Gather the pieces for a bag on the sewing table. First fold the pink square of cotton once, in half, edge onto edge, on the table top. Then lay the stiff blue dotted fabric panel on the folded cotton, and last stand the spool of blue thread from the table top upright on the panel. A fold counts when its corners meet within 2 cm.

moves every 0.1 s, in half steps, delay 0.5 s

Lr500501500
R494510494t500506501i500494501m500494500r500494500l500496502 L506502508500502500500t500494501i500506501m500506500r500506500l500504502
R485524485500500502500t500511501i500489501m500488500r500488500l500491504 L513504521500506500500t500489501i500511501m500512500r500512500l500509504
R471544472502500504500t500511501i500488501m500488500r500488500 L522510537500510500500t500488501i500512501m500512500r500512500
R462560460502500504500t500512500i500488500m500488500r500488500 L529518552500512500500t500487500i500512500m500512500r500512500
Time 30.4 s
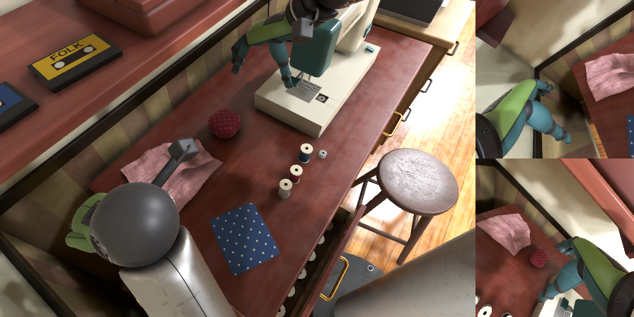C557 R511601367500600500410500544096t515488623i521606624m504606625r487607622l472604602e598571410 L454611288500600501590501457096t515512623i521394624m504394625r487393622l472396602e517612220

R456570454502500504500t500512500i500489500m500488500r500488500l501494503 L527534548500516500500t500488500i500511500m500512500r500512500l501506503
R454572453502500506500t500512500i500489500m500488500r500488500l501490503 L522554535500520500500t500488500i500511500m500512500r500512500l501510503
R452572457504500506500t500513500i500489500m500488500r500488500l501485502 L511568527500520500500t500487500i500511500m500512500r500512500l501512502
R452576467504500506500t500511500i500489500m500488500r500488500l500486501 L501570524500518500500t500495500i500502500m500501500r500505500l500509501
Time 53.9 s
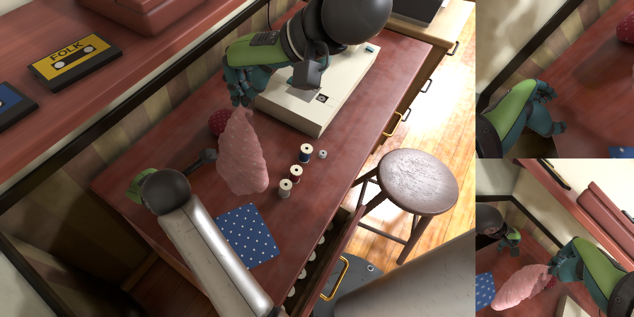C557 R500590339484599507410483540000t515539625i522549625m505548626r487547621l472549609e572563399 L455649320501600500572499431056t515489624i521418625m504418625r487418622l472415609e522617236

hold
hold
hold
hold
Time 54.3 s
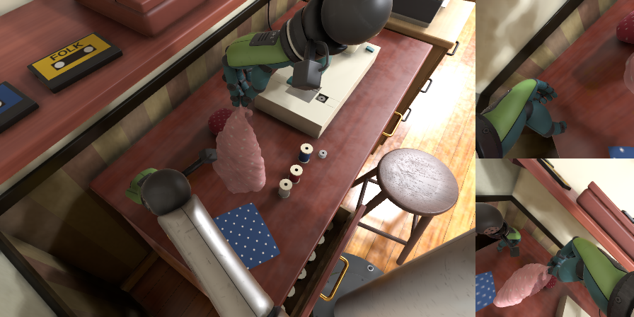C557 R500590339484599507410483540000t515539625i522549625m505548626r487547621l472549609e572563399 L455649320501600500572499431056t515489624i521418625m504418625r487418622l472415609e522617236

hold
hold
hold
hold
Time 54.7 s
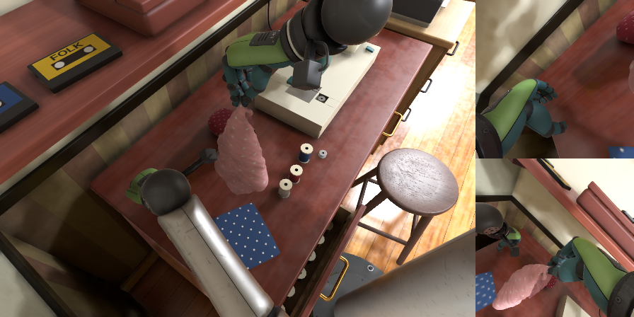C557 R500590339484599507410483540000t515539625i522549625m505548626r487547621l472549609e572563399 L455649320501600500572499431056t515489624i521418625m504418625r487418622l472415609e522617236

hold
hold
hold
hold
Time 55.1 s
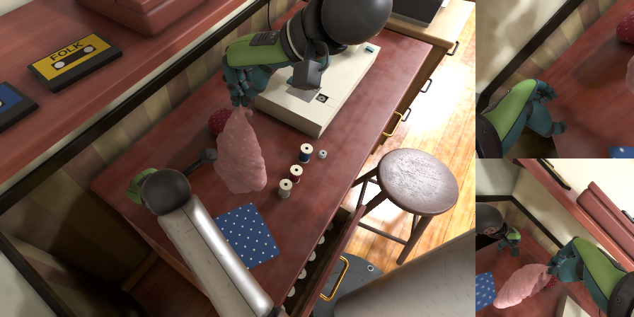C557 R500590339484599507410483540000t515539625i522549625m505548626r487547621l472549609e572563399 L455649320501600500572499431056t515489624i521418625m504418625r487418622l472415609e522617236

hold
hold
hold
hold
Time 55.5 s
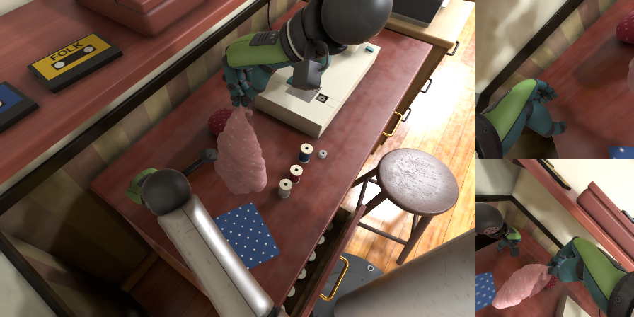C557 R500590339484599507410483540000t515539625i522549625m505548626r487547621l472549609e572563399 L455649320501600500572499431056t515489624i521418625m504418625r487418622l472415609e522617236

hold
R500500500500508502500 L502498496504498498500
R500500500498516504500e490492495 L506492492508496496500
R502500500494524506500e486482493 L513488485512492495500
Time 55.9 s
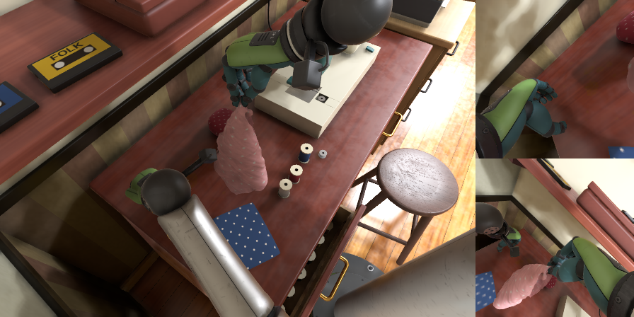C557 R500590339484599507410483540000t515539625i522549625m505548626r487547621l472549609e572563399 L455649320501600500572499431056t515489624i521418625m504418625r487418622l472415609e522617236

R502500502494532508500e480476491 L517484483516490493500
R502500502494534508500e477476487 L517484481519490491500
R502500502494536506500e477476485 L517482481519488491500
R502500502494536506500e477476485 L517482483517488491500
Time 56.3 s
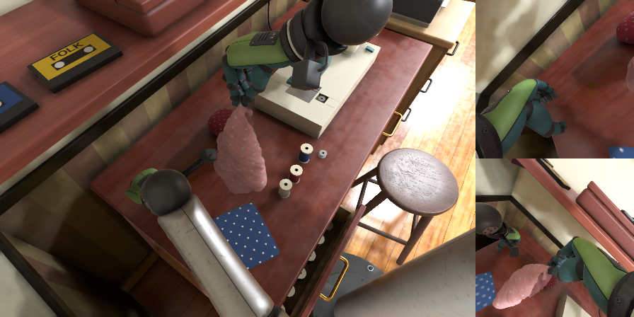C557 R500590339484598507411482542000t515539625i522549625m505548626r487547621l472549609e571563398 L456649320501600501573500431056t515489624i521418625m504418625r487417622l472415609e523617236

R502500502494534508500e477478483 L517484483516490493500
R502502502492534508500e481480485 L517484481518490493500
R502502502488534507500e483480487 L519484481519488491500
R502500502488534507500e485482487 L519484483519488491500
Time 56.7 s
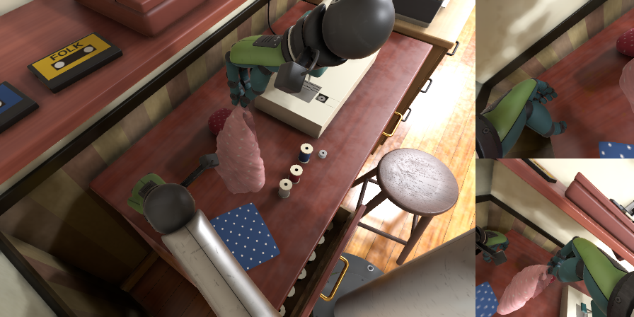C557 R500590339480598507423480561000t515540625i522549625m505548626r487547621l472549609e567558396 L459645316506599513577504437056t515489624i521418625m504418625r487417622l472415609e527620231

R502500502488534507500e485486487 L521484485519490491500
R502500502488534507500e487476489 L521484485517490491500
R502500504488532505500e487466489 L521484487517488491500
R502500502488532505500t506543474e489462489 L523484489519488491500
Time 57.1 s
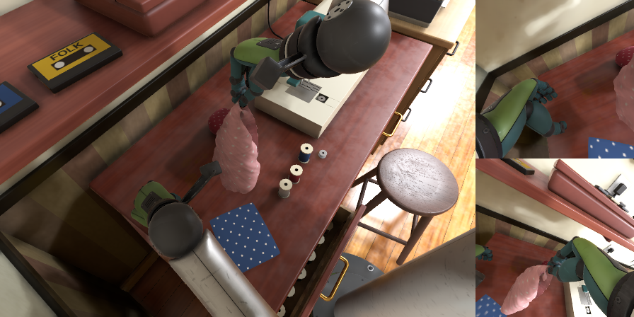C557 R500590339477597507440481578000t515540625i522550626m505548626r487547621l472549609e563554393 L462642313510596525582507443056t515489624i521418625m504418625r487417622l472415609e533623226

R502500502488534507500e489468489 L525484491518488493500
R502500502488534505500e491474489 L528484492518490493500
R502500502488532505500e493480490 L530484492519490491500
R502500502488532505500e494484492 L532484496517488491500e535506484
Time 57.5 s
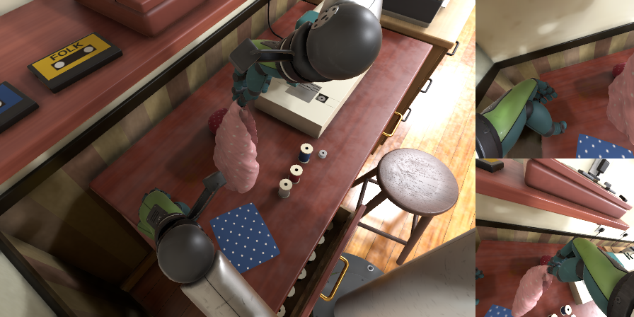C557 R501590340472596504467487593000t515540625i522550626m505547626r487547621l472549609e560549390 L467638310513590541588508453056t515489624i521418625m504418625r487417622l472415609e540625223

R502500502486534505500e494488494 L536482498517488491500e531502474
R502502502486534503500e496490494 L540484500519490491500e537504480
R502502502486532503500e496486494 L542484504518490493500e541504484
R502500502488534505500e496482494 L544484508518488493500e537502480
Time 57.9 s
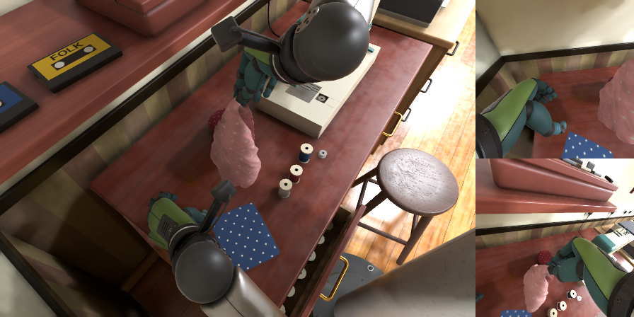C557 R501590341468595502492495600000t515541625i522551626m505547626r487547621l472549609e557542388 L473634308514583554592509462056t515489624i521418625m504418625r487417622l472415609e549628221

R502500502488534503500e496480494 L544484506519488491500e533500476
R502500502488534503500e498478494 L544484506519490491500e533498478
R502500502488534503500e498478496 L542484506519490491500e535498480
R502500502488534503500e500478496 L544484506519488491500e537498482
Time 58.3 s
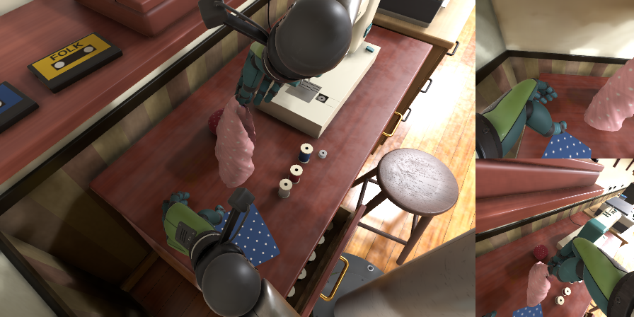C557 R501590341465594501514504599000t515541625i522551626m505547626r487547621l472549609e556540387 L480630308514575565595507470056t515489624i521418625m504418625r487417622l472415609e557629217

R500500500488532503500e500478496 L542484506517490491500e539498486
R500500500490526501500e500482496 L534486506514492493500e530498492
R500500502492518502500e502486498 L524490505510494495500e522498493
R502500502496510500500e502492500 L514494503e512498495
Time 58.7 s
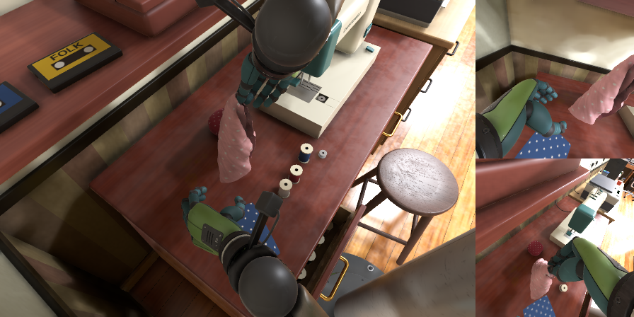C557 R502591342462593502541515590000t516541625i522551626m505547626r487547621l472549609e555535385 L490625310512563577598505481056t515489624i521418625m504418625r487417622l472415609e565629212

Le504500498
L498502500500500500500
L498502500
hold
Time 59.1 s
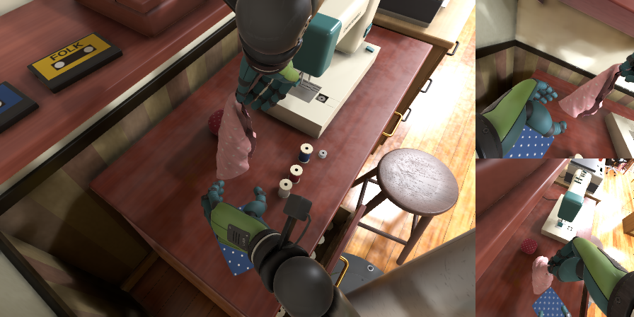C557 R502590342461592503561523576000t516541625i522551626m505547626r487547621l472549609e555531384 L499622311509552585599501489056t515489624i521418625m504418625r487417622l472415609e573629209

hold
hold
hold
hold
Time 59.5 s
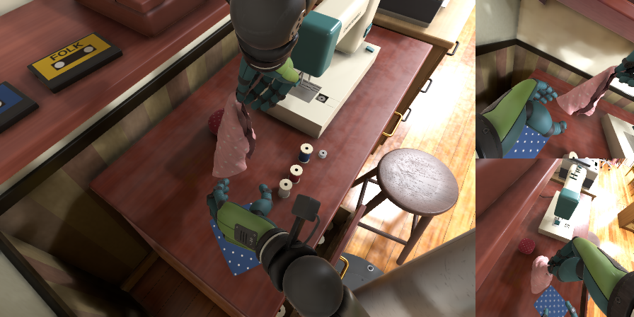C557 R502591342461592503564525573000t516541625i522551626m505547626r487547621l472549609e555530384 L500621312509550586599500490056t515489624i521418625m504418625r487417622l472415609e575628209

hold
hold
hold
Le491498489
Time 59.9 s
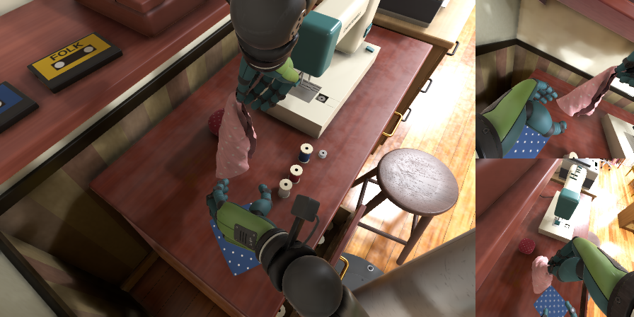C557 R502590342461592503564525573000t516541625i522551626m505547626r487547621l472549609e555530384 L500621312509550586599500490056t515489624i521418625m504418625r487417622l472415609e575628209

Le464490464
Le441482445
Le431476440
Le429472444
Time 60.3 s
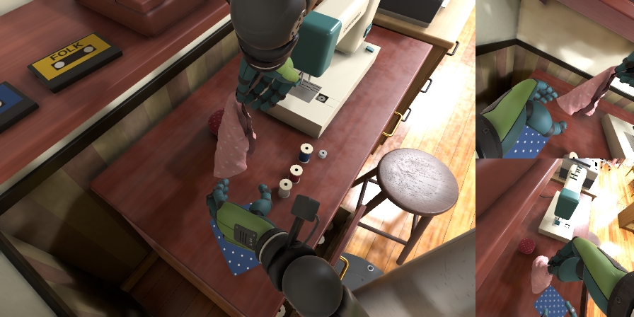C557 R502590342461592503564525573000t516541625i522551626m505547626r487547621l472549609e555530384 L500621312509550586599500490056t515489624i521418625m504418625r487417622l472415609e575628209

Le429468450
L500500500500498500500e430466456
Le430462460
Le430460466
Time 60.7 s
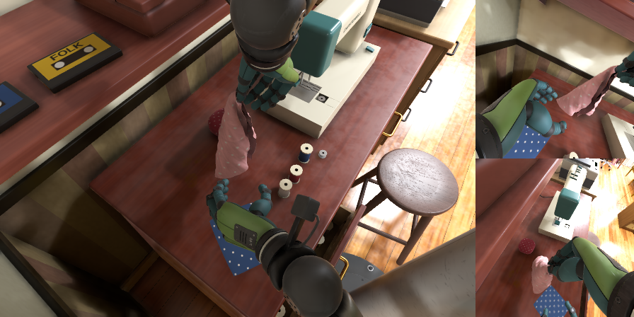C557 R502590342461592503564525573000t516541625i522551626m505547626r487547621l472549609e555530384 L500621312509550586599500490056t515489624i521418625m504418625r487417622l472415609e568627202

Le433458470
Le433456474
L498500498e435454480
L498500500
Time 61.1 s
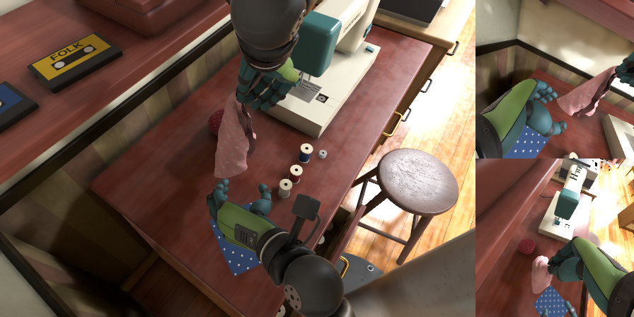C557 R502590342461592503564525573000t516541625i522551626m505547626r487547621l472549609e555530384 L500621312508550586600500490056t515489624i521418625m504418625r487417622l472415609e553620191

hold
hold
hold
hold
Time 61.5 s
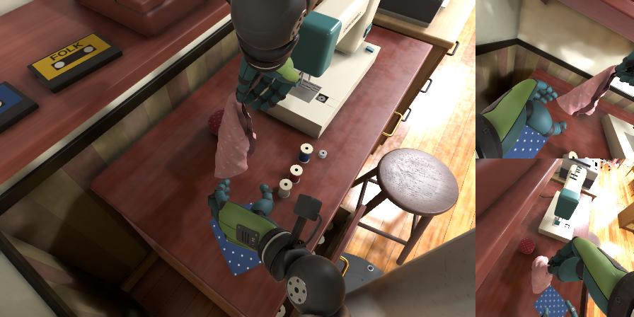C557 R502590342461592503564525573000t516541625i522551626m505547626r487547621l472549609e555530384 L501621312508550586600500490056t515489624i521418625m504418625r487417622l472415609e539612185

hold
L500500500e508506502
Le533522512
Le557536521
